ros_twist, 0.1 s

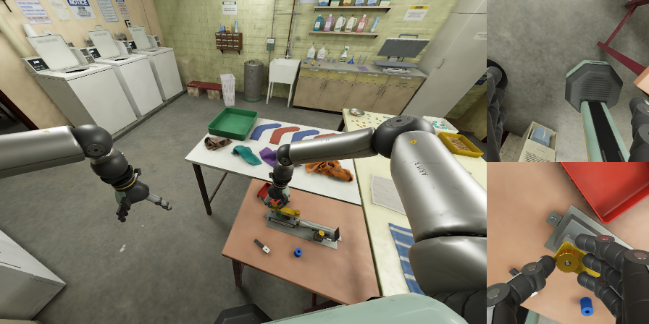R 534 -229 986, 0 1 -100, 17 -99 -1, 28, tips 0 -22 145, 23 16 146, 0 23 147, -23 17 146. L 498 284 1132, 0 0 -100, 0 -100 0, 126, tips 0 76 145, 23 -74 147, 0 -74 147, -23 -74 147. Base. Camera 138 -13 1662, 72 -12 -69, -16 -99 0

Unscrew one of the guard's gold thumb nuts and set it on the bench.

right_twist: {linear: {x: -0.002, y: -0.001, z: 0.006}, angular: {x: 0.00, y: 0.01, z: -2.05}}
right_gripper: {position: 0.035}
right_thumb: {thumb_x: 0.000, thumb_y: 0.000, thumb_z: 0.000}
right_index: {index_x: 0.000, index_y: 0.000, index_z: 0.000}
right_middle: {middle_x: 0.000, middle_y: 0.000, middle_z: 0.000}
right_ring: {ring_x: 0.000, ring_y: 0.000, ring_z: 0.000}
left_twist: {linear: {x: 0.000, y: 0.000, z: 0.000}, angular: {x: 0.00, y: 0.00, z: 0.00}}
left_gripper: {position: 0.126}
left_thumb: {thumb_x: 0.000, thumb_y: 0.000, thumb_z: 0.000}
left_index: {index_x: 0.000, index_y: 0.000, index_z: 0.000}
left_middle: {middle_x: 0.000, middle_y: 0.000, middle_z: 0.000}
left_ring: {ring_x: 0.000, ring_y: 0.000, ring_z: 0.000}
cmd_vel: {linear: {x: 0.000, y: 0.000}, angular: {z: 0.00}}
